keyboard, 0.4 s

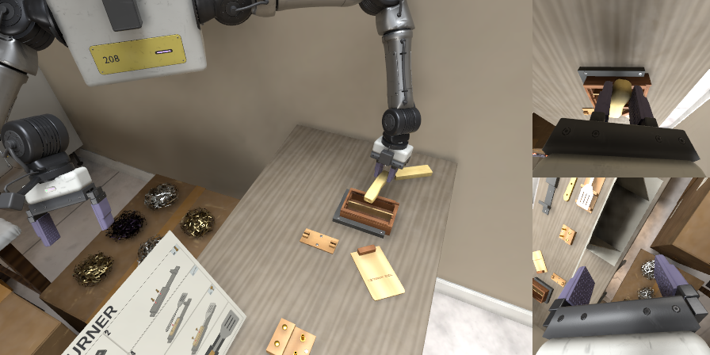R -378 474 379, 21 87 -45, -97 12 -21, 94. L 303 706 721, -10 99 -12, 78 0 -63, 28. Base. Camera 811, -5 69 72, 100 7 0

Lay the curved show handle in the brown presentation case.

L> a23 r4 s11 i3 q32 l1 x28
